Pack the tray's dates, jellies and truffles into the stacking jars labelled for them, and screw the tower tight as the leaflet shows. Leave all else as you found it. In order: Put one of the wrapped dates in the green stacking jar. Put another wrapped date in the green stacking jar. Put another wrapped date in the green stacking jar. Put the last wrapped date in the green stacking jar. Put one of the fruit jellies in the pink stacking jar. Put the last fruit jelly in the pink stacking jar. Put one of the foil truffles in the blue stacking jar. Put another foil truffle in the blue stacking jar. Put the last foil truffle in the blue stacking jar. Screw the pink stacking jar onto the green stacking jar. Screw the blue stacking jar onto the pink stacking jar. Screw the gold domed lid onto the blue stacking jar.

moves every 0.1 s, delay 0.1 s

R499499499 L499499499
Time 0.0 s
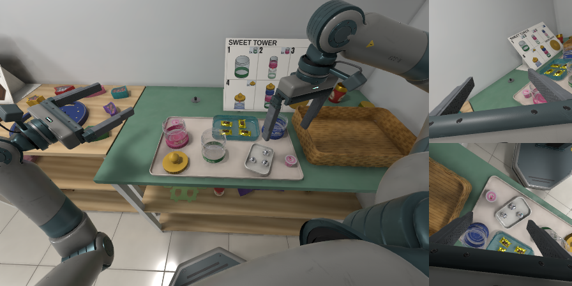C549 R556593338500600500407500464128e637548326 L429575355554507584581524446128e415644264

R500498499 L499498499
R500494499e499496501 L499495499e500496500
R500489499e499491501 L500490498e501491500
R499484498e499485501 L500484498e501485500
R499480498e499480501 L499479498e501480500
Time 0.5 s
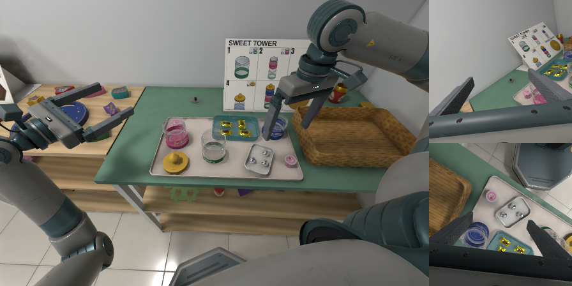C549 R556593338500600500407500464128e637548326 L429575355554507584581524446128e415643264

R499475498e499476501 L499474499e500476501
R500470499e499473501 L499470499e498472502
R500467499e498472502 L500467499e497471504
R500469499e498473502 L499469498e498472503
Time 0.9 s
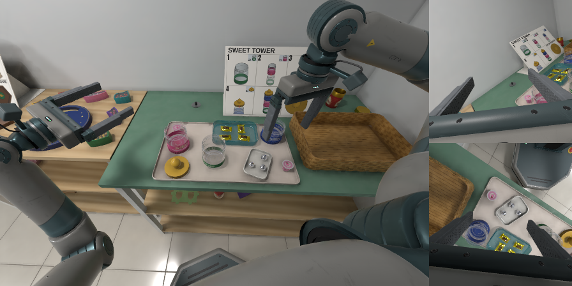C549 R556593338500600500407500464128e637547326 L429574355554507584581524446128e414642265

R499472499e498474502 L499472498e500474501
R499473498e499475501 L499474499e501475499
R499473498e499474501 L500474499e501474499
R499472498e499474501 L500473499e501474500
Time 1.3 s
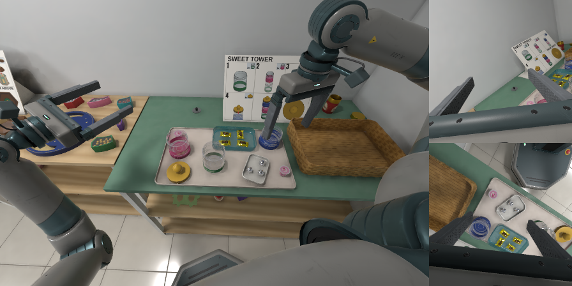C549 R556592338500600500407500464128e637547326 L429573355554507584581524446128e414642265

R500472499e499474501 L499472498e500474501
R500473499e499475501 L499473498e500474501
R499474499e499475501 L499474498e500475500
R499475498e499475501 L500475499e501476499
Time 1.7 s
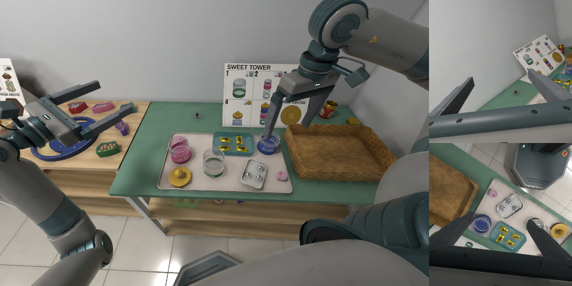C549 R556591338500600500407500464128e637548326 L429573355554507584581524446128e414643265

R499473498e499475501 L500474499e500475500
R500473498e499475501 L499474499e500475500
R500474499e499475501 L499474498e500475500
R499474499e499475501 L499473498e500474500
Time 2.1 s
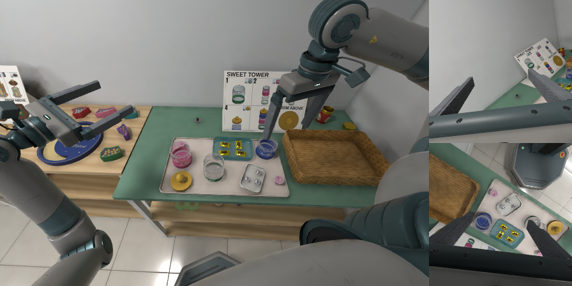C549 R556591338500600500407500464128e637547326 L429573355554507584581524446128e414642265

R499473499e499474501 L499473498e501474500
R499473498e499474501 L499474499e501474500
R499474498e499475501 L499474499e501475500
R500474498e499475501 L500474498e501475500
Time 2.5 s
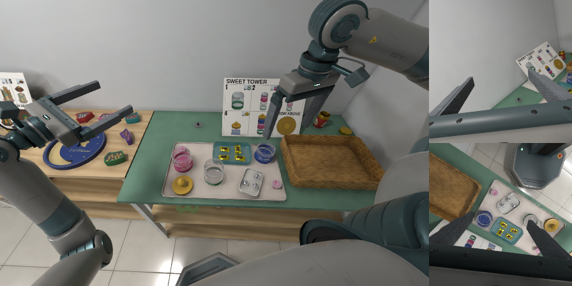C549 R556592338500600500407500464128e637547326 L429573355554507584581524446128e414642265

R500473499e499475501 L500472498e500474501
R500473499e499474501 L500473498e500474500
R499472499e499474501 L499473499e500474500
R499473498e499474501 L499473499e500474500
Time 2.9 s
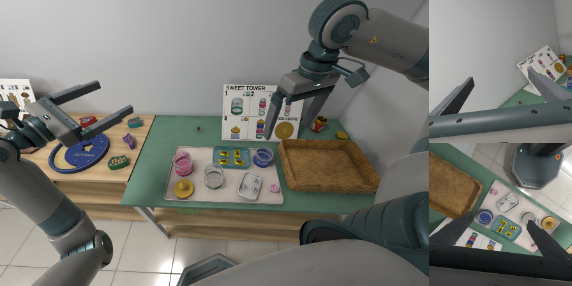C549 R556592338500600500407500464128e637547326 L429573355554507584581524446128e414642265

R499473498e499474501 L499473498e500474500
R499474498e499475501 L499474498e501474500
R499476498e499475501 L499476498e502476498
R499480498e500477500 L499480498e504478496
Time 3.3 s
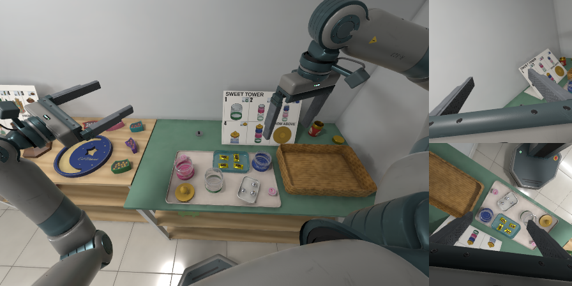C549 R556592338500600500407500464128e637548326 L429573355554507584581524446128e414643265

R500485499e500483500 L499486498e503484497
R500491499 L500491498e502491498
L500496499
hold
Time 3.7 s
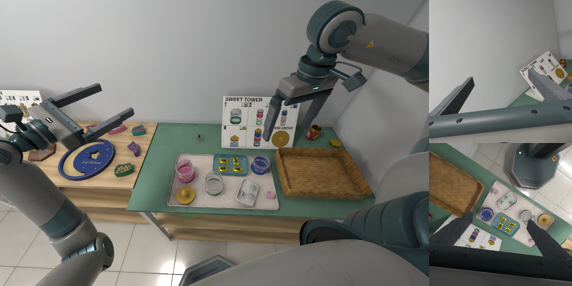C549 R556594338500600500407500464128e637548326 L429575355554507584581524446128e415644264

hold
hold
hold
R496510501493508498460
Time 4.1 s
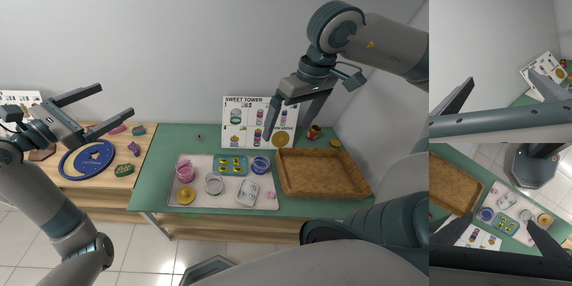C549 R556594338500600500407500464128e637548325 L429575355554507584581524446128e415644264

R492523505486516496460
R487536510478524495460
R483542513475527495460
R481545513473530498460
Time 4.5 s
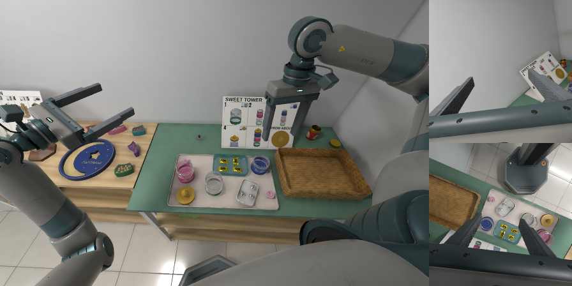C549 R553604341502597477401499487079e631553332 L429575355554507584581524446128e415644264

R480546513474531501467
R478548515477533503500
R477550519480535505500e495524503
R475552522485536505500
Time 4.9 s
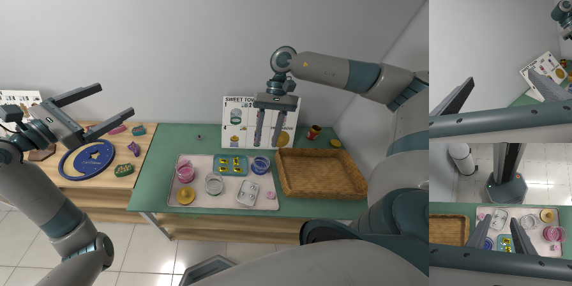C549 R545621346486586451403500526046e627562335 L429575355554507584581524446128e415644264

R474553525489537505500
R473554527494537504500
R474555529497538503500
R475555530500538502500
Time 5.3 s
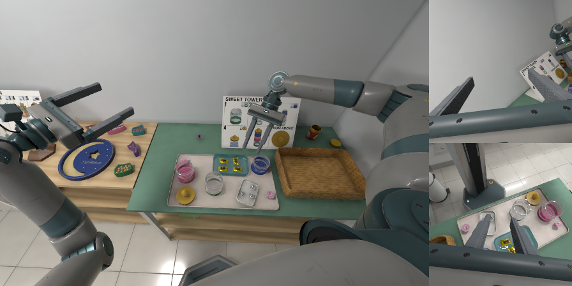C549 R537640355461579453424501565046e627570334 L429575355554507584581524446128e415644264

R476555531501538501500
R476555531501537501500e500519495
R477555532501537502500e497520497
R477554533501537502500
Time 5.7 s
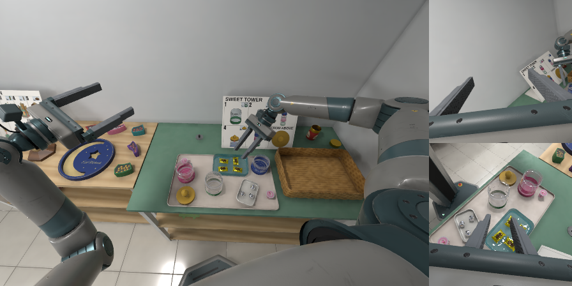C549 R529660367444578473459502591046e627577332 L429575355554507584581524446128e415644264

R478553532502537502500
R480548529502534502500 L499499498
R484541525502530502500
R487530519502523501500
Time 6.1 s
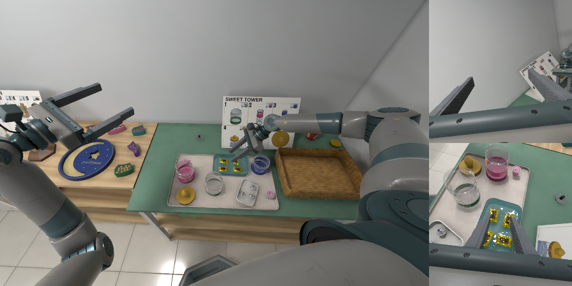C549 R522678377437577498498501600046e624585332 L429575355554507584581524446128e415644264

R491520514501516501500
R494510508501509501500
hold
hold
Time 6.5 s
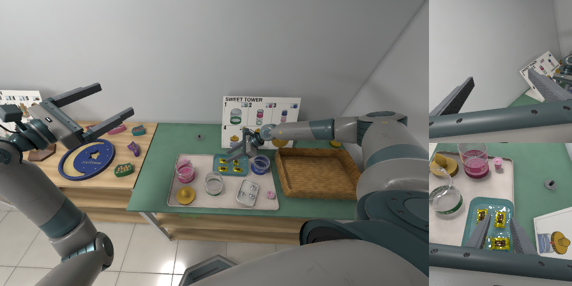C549 R520684381436577508512501599046e622588333 L429575355554507584581524446128e415644264

hold
hold
hold
R499497498
hold
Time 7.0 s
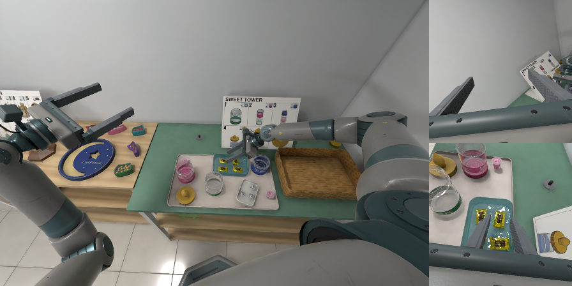C549 R520684381436577508513500599046e622588333 L429575355554507584581524446128e415644264

R499497498
hold
hold
hold
R494508499500501499492
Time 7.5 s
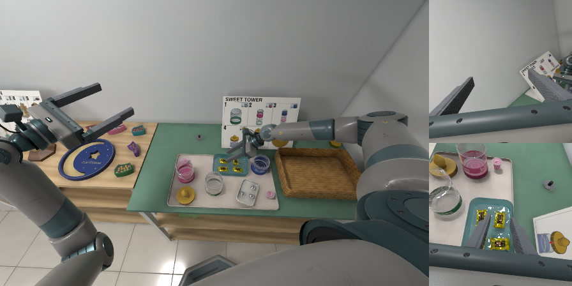C549 R520684381436577508513500599046e622587333 L429575355554507584581524446128e415644264

R489517499500502499500
R486523499
R486521500
R489517502
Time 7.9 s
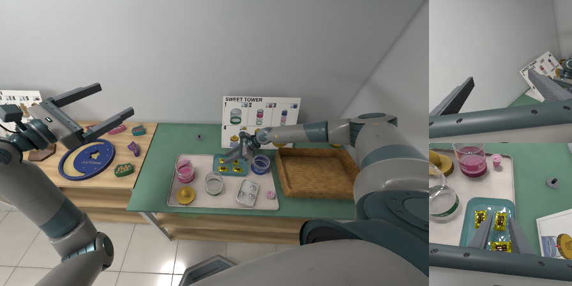C549 R516690381437577509514500599038e618592335 L429575355554507584581524446128e415644264

R490513501501500500500
R494509501
R496504499501500500491
hold
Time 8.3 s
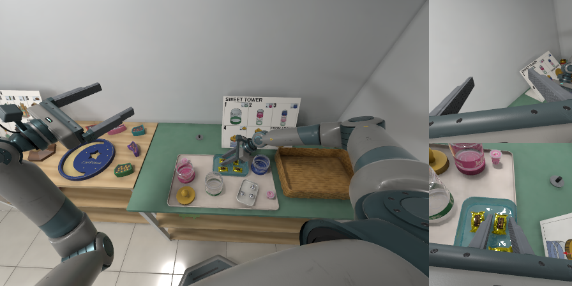C549 R513694382437577509514500599036e615595336 L429575355554507584581524446128e415644264

hold
hold
R500496499e498496503
R500482498500500500493
R498464497500500500504
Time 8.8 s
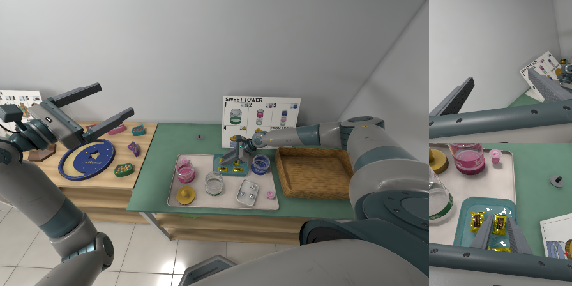C549 R514694382437577509514500599034e615593336 L429575355554507584581524446128e415644264

R496448490500499499500
R492441481500498498500
R487445467499496497500
R482454456499495495500
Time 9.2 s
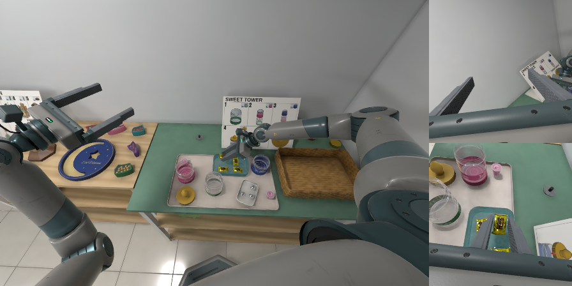C549 R512677378438578509513499599034e620582336 L429575355554507584581524446128e415644263

R479463447498494491500
R479470444498494484500
R482479444497494474500e460487531
R486488448498494466500e435486543
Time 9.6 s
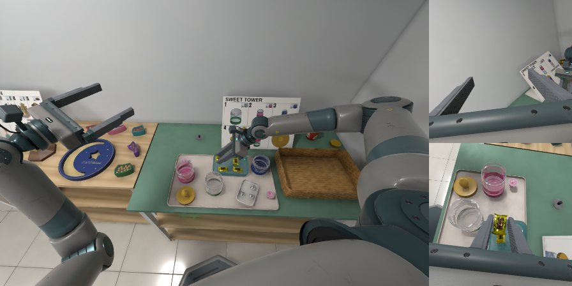C549 R506666363445583505508500600034e619578338 L429575355554507584581524446128e415644264

R491498455498495463500
R493505462499496465500
R496508470500497471500
R498507478500497479500
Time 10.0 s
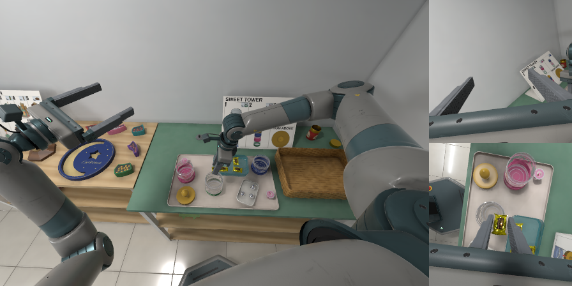C549 R503664347481598500502500600034e597574352 L429575355554507584581524446128e415644264

R499504486500498488500
hold
R501500497500500498500
hold
